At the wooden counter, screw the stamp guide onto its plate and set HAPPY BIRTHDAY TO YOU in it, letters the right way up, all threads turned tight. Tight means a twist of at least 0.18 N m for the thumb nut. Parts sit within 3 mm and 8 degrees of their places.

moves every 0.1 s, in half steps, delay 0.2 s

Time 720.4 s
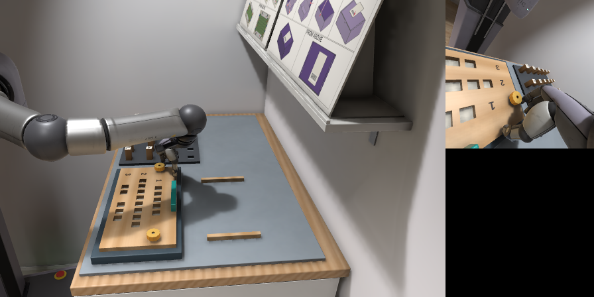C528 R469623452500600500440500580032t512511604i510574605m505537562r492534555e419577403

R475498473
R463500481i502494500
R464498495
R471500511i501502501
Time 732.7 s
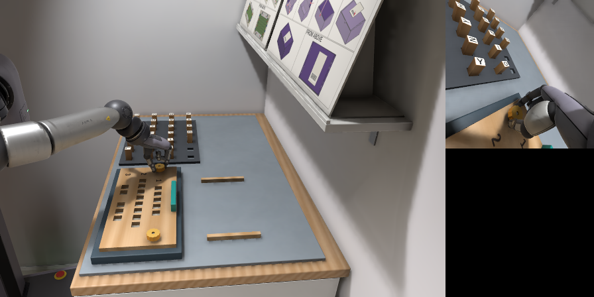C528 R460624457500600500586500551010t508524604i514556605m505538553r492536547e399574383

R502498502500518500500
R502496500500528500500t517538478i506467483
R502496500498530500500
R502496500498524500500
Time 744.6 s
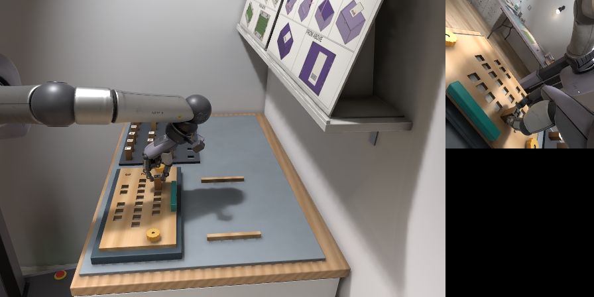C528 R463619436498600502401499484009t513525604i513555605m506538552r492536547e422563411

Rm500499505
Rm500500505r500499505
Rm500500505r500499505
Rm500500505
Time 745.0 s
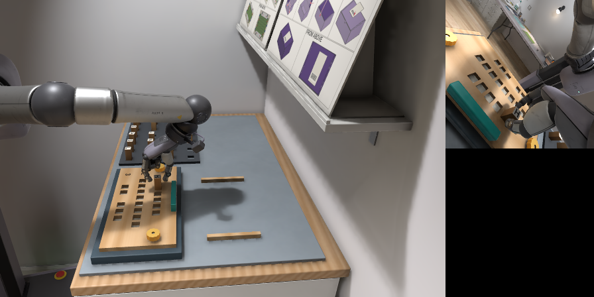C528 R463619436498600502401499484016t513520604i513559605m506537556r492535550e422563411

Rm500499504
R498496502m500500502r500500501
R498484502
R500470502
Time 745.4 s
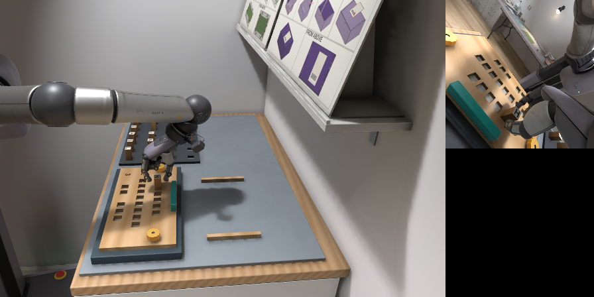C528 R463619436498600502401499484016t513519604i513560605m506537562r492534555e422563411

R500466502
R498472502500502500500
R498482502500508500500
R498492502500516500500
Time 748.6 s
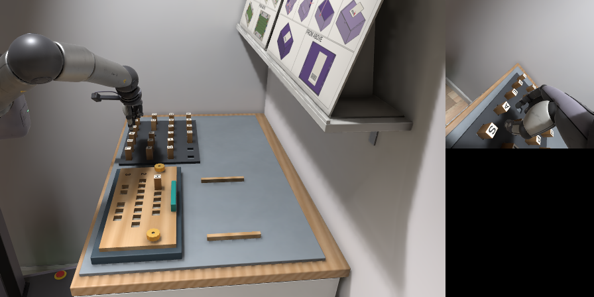C528 R432614504500600499498501600016t513519604i513560605m506537562r492534555e414538418

R497534506e509504516
R500550502e515510519
R500552502e515512519
R500542500e513510517
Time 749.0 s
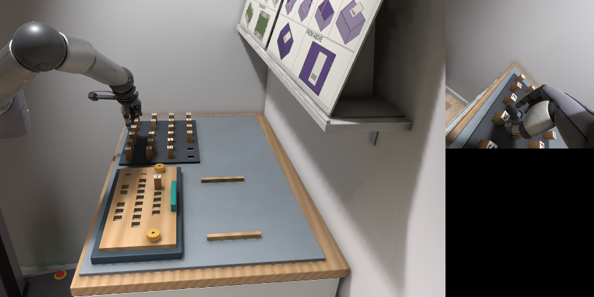C528 R430618507499600500503500600016t513519604i513560605m506537562r492534555e415538422

R498524502e506506509
Re503502505
hold
hold
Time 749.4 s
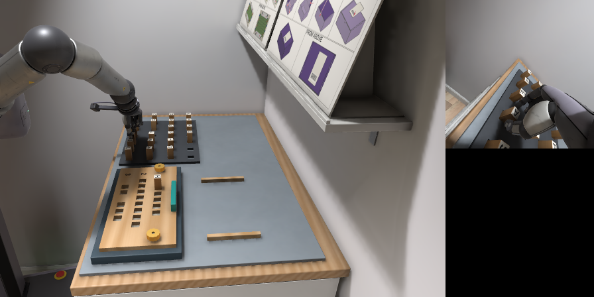C528 R430625507499600500503500600016t513519604i513560605m506537562r492534555e417540424

hold
R500498502500498498500t500504500i500496500
R500498502500496498500t500505500
Ri500495500
Rt500504500i500495500
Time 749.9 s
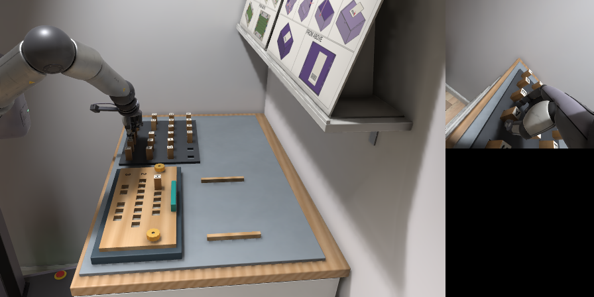C528 R430624507500600500502500600014t513521604i513558605m506537562r492534555e417540424

Rt500504500i500495500
Rt500504500i500495500
Rt499500500i500499500
R498498502t500505498i501494498
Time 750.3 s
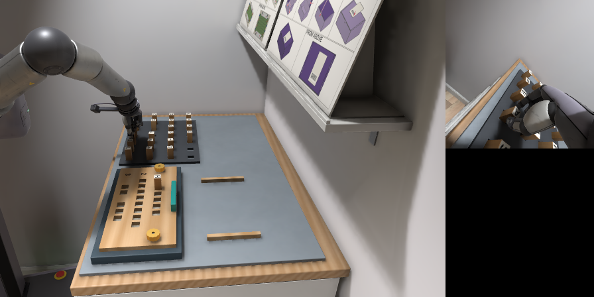C528 R430624507500600500501500600007t513526605i513553606m506537562r492534555e417540424

R498484500t501511496i502489496m500500497r500500498
R500464498498498500500t501514495i502487495
R504434489498492500500r500500497
R511414476500484500500i502487496m500500497
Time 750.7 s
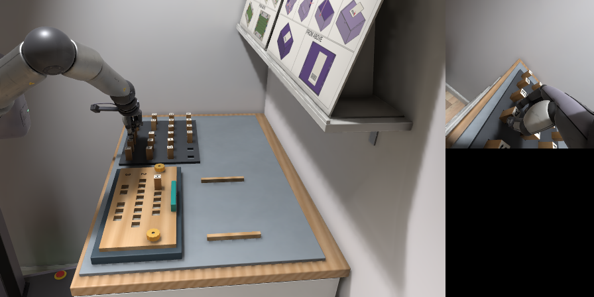C528 R430623507500600500501500600005t513526604i513551605m506537560r492534554e417540422

R518412459500474500500t502513496r500500498
R523424443500464500500m500500497r500500498
R527450434500458502500
R530476430500454502500i502487495m500500498r500500498
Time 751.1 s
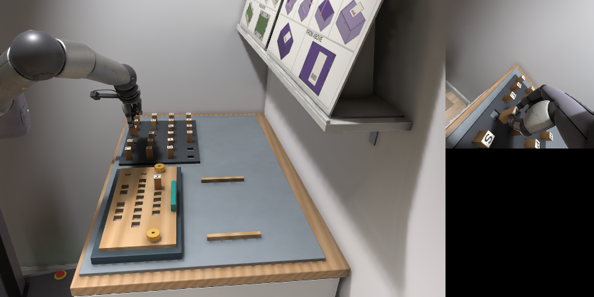C528 R433608501501600500488500599005t513527604i513551605m506537557r492534551e414543412

R530492430500454500500
R530498430500454500500m500500498r500501498
R530498430500454500500
R530500428500454500500
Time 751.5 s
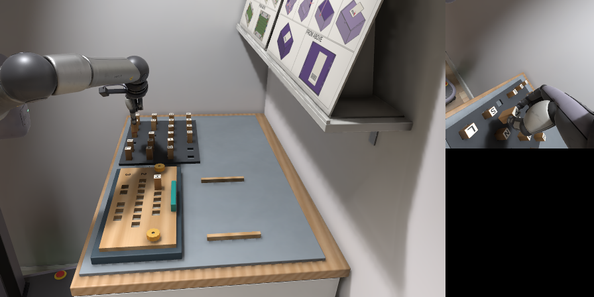C528 R438605488500600500461500592005t513527604i513551605m506537555r492534549e414551405

R530500428498454500500m500501498r500501499
R530500430498454500500
R530498430498454500500e508518502
R530498430500454500500
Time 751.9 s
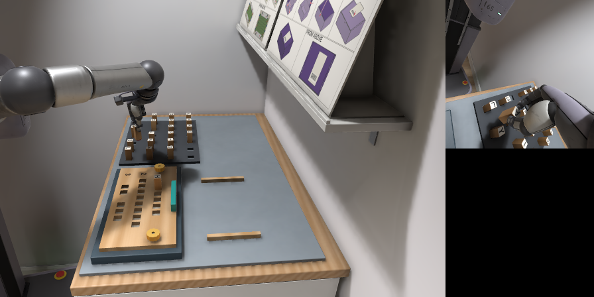C528 R444605476500600500438500578005t513527604i513551605m506538553r492536548e414554403

R530498428500454500500
R532498429500454500500
R530500428498454500500
R530500430498454500500
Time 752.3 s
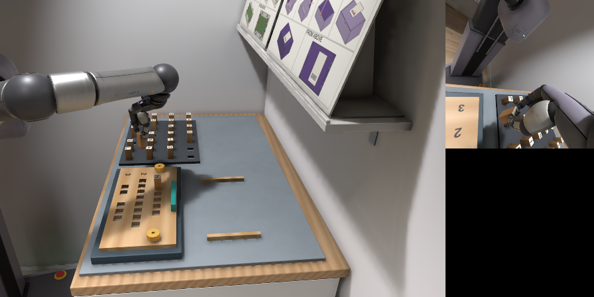C528 R449605463500600501419499559005t513527604i513551605m506538552r492536547e416557403

R530500430498454500500
R530498430498454500500
R530498430500454500500
R530498430500454500500e507492516
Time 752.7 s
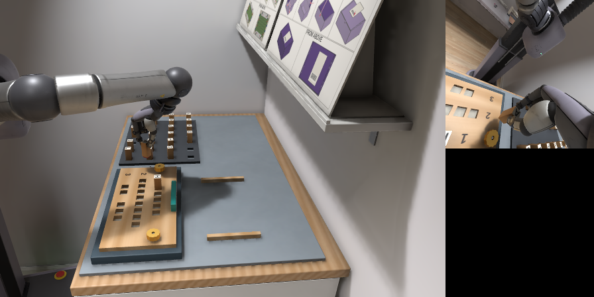C528 R454605452500600500407499538005t513527604i513551605m506538552r492536547e417558405

R530498428500454500500e506484520
R530498430498454498500e504480519
R527498436498458498500e504478521
R523498445498462498500e502476521
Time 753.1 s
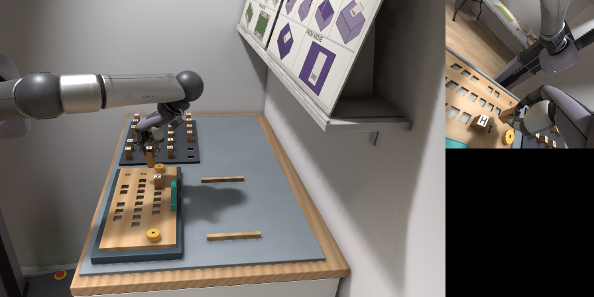C528 R460605438499600501400499508005t513527604i513551605m506538552r492536547e418556408

R516502458498472500500e503484517
R509510475500482500500
R504528489
R501544496
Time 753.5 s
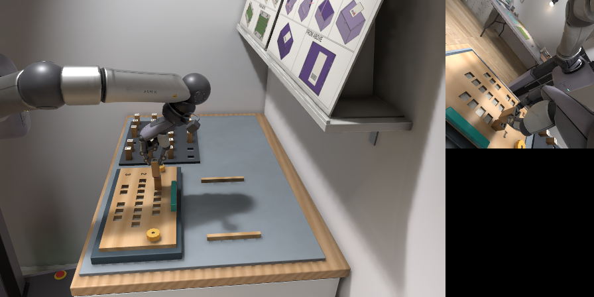C528 R464606430500600500401500490005t513527604i513551605m506538552r492536547e419553411

R498546500
R498538502
R498522502
hold
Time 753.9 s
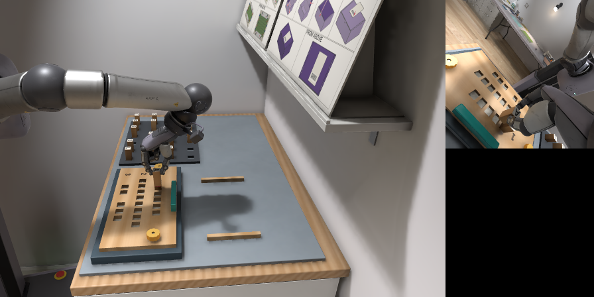C528 R464613429500600500401500488005t513527604i513551605m506538552r492536547e420555411

hold
hold
hold
R498500502500498500500
R498502502500496502500
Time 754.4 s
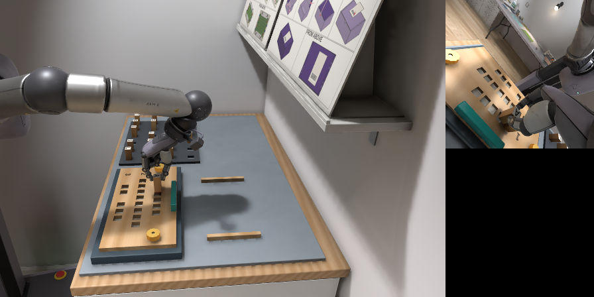C528 R464615429500600500401500488005t513527604i513551605m506538552r492536547e420556411

R496506501502496502500
R498510502502496502500
R498512502
R498512502
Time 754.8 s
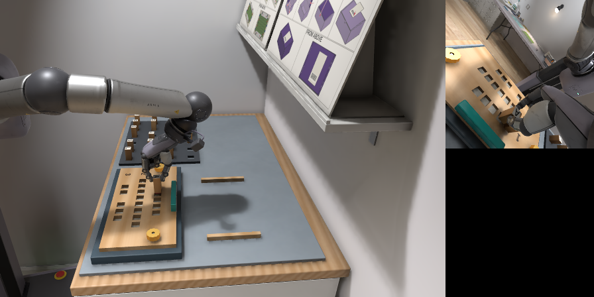C528 R464616429499600501401499486005t513527604i513551605m506538552r492536547e420557411

R498512502
R498512502
R498510502
hold
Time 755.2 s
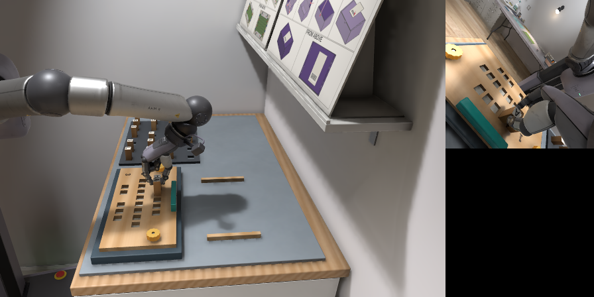C528 R464618429498600501401498486005t513527604i513551605m506538552r492536547e421557412

hold
hold
Rt501510497i502490497
Rt500503499i500497499
Rt500499500i500501500
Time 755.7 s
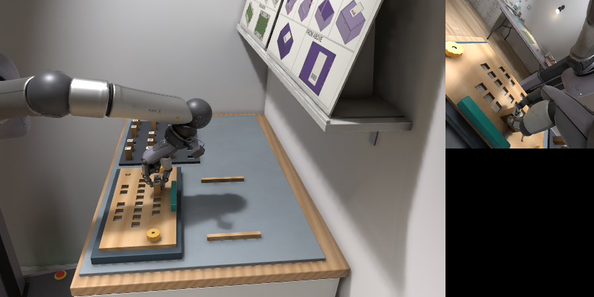C528 R464619430498600501401499486006t513527604i513551605m506538552r492536547e421558412

Rt500498500i500502500
Rt500497500i500503500
Rt500496500i500504500
Rt500495500i500505500m500499504r500499504
Ri500504500m500499505
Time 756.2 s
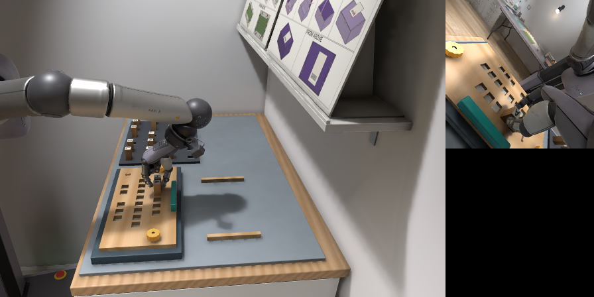C528 R464619430498600501401499486010t513524604i513554605m506538552r492536547e421558412

Ri500503500m500500505r500499505
Rm499500505r500499504
Rm499500505r500499504
Rm500499504
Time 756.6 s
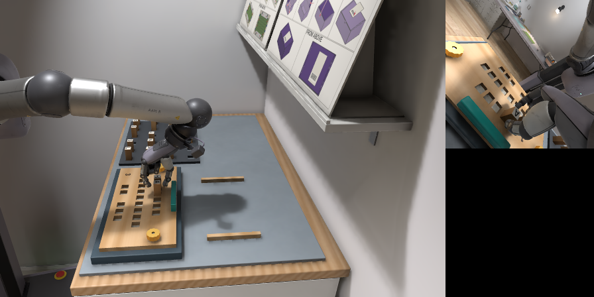C528 R464619430498600501401499486016t513520604i513559605m506537557r492534552e421558412

R498496502
R498482502
R498470502
R498466502
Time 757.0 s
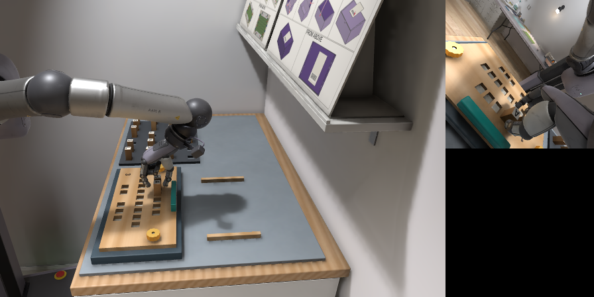C528 R464619430498600501401499486016t513519604i513560605m506536562r492533555e421557412

R498472502498504500500
R498482502498510500500
R500490500500520500500
R500496500500532500500
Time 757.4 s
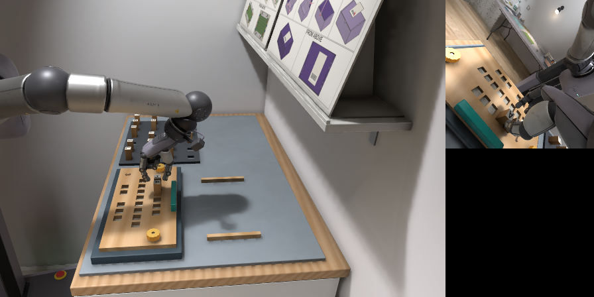C528 R464614430498600501401499488016t513519604i513560605m506536562r492533555e420556412

R498498500500542500500
R498500502500548500500
R498498502500550500500
R498498502500550500500
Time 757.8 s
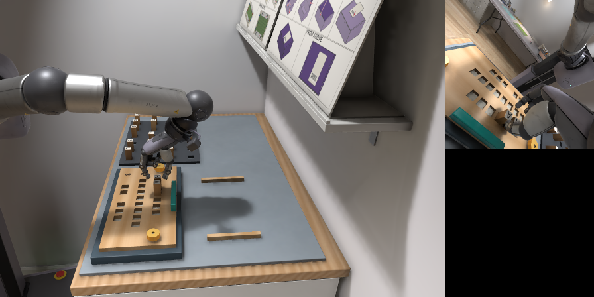C528 R464614429499600501400498510016t513519604i513560605m506536562r492533555e419556410

R498498502500550500500
R498498502500552500500
R496498501500552500500
R493498503500552500500
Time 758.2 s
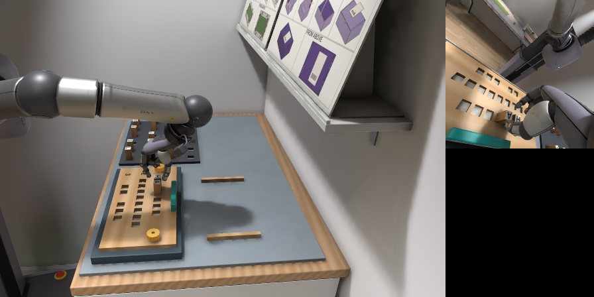C528 R464614429499600501406498535016t513519604i513560605m506536562r492533555e417557406

R489498504500550500500
R484498507500550500500
R480498508502550500500
R476498510502552500500e454512444
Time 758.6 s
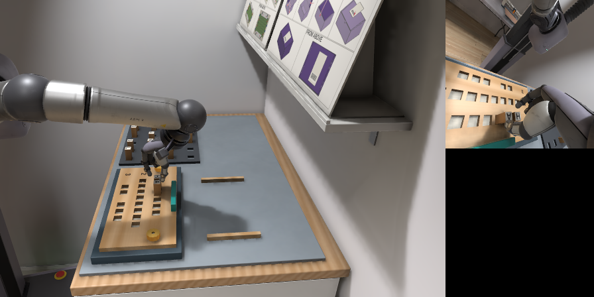C528 R463614430499600501422499562016t513519604i513560605m506536562r492533555e413557400

R473498511500552500500e452516444
R469498514500552502500e446522443
R464498517500552502500
R459498521500552500500
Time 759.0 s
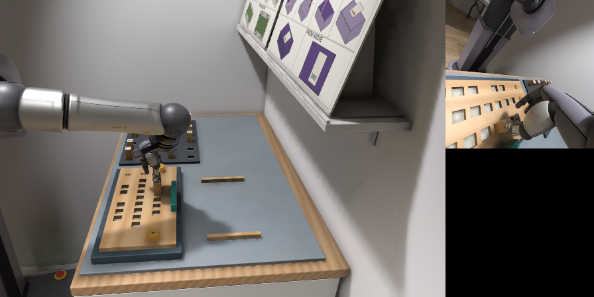C528 R459614431500600502447498585016t513519604i513560605m506536562r492533555e405559390

R457498524500552500500
R455498530500550500500
R456498538500550500500
R461498545500550500500
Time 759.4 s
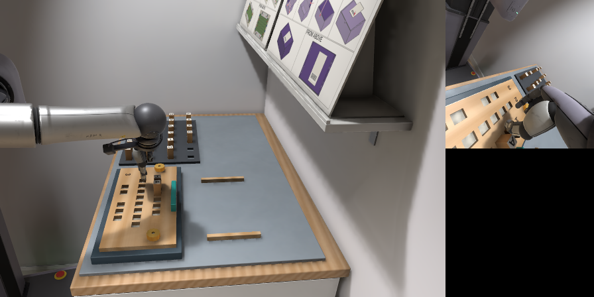C528 R453614434500600502472498596016t513519604i513560605m506536562r492533555e394566381

R464498550500552500500
R469498557502552502500
R474498562502552502500
R480498570500552502500
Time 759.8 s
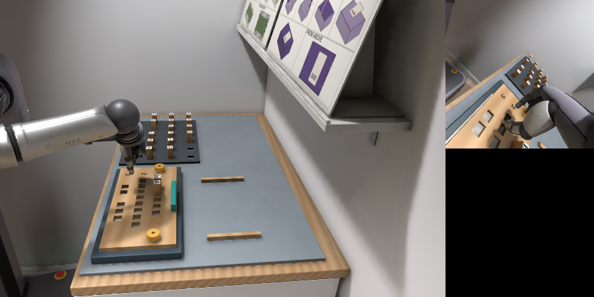C528 R446614442501600501502499600016t513519604i513560605m506536562r492533555e387577377

R487498577500552500500
R494500584500552500500
R499500591500552500500e542428524
R505500599500552500500e561404544
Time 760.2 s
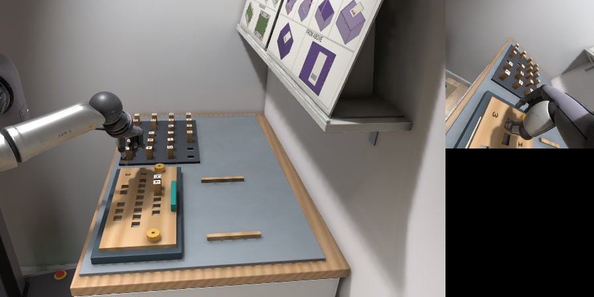C528 R443614455500600501536499593016t513519604i513560605m506536562r492533555e388575377

R512498608502552500500
R518498618502552500500
R523500623502552500500
R528500630502552500500
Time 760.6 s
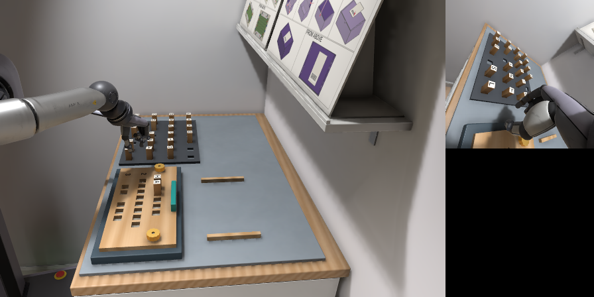C528 R445614473501600500563500578016t513519604i513560605m506536562r492533555e400556388

R533500635502552500500
R538498640500552500500
R540498642500552500500
R542498643500552498500
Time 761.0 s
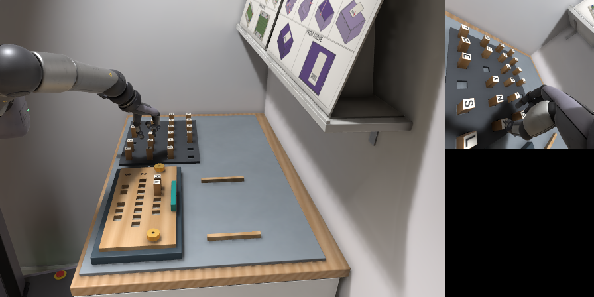C528 R450614492500600500581500559016t513519604i513560605m506536562r492533555e414541414

R539498636502548498500
R531498612502540498500e515514633
R523500582500530500500e508520597
R513506547500518500500
